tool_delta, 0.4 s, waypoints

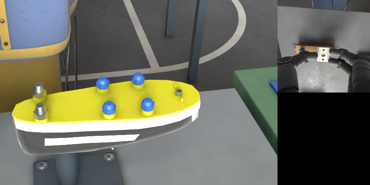R -291 518 503, 0 100 0, 98 0 22, 30, tips 0 -28 159, 15 24 161, -15 24 161. Camera 568, 2 61 79, 100 -4 0

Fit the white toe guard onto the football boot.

R496531353500500500486t500507497i500494498m500494498
